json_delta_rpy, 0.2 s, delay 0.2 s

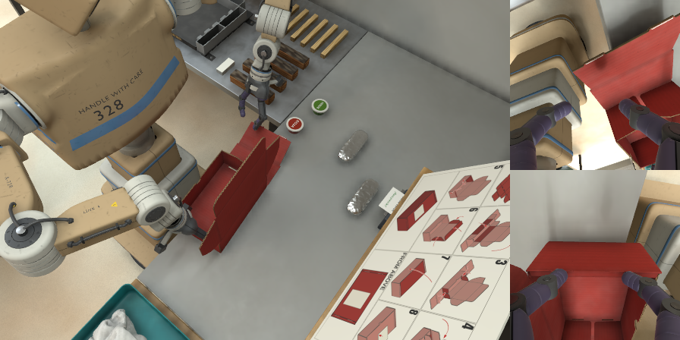R 380 -113 96, -3 23 -97, -99 -10 1, 60, tips 0 -39 146, 0 38 146. L 273 251 94, 4 -39 -92, 94 -29 17, 52, tips 0 35 146, 0 -34 147. Base. Camera 736 -281 1070, -30 37 -88, 77 63 -1

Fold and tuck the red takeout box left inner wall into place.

{"right": {"grip": 0.49}, "left": {"position": {"x": -2.4, "y": 12.2, "z": -21.5}, "rotation": {"roll": -0.3, "pitch": 2.6, "yaw": 5.8}}}
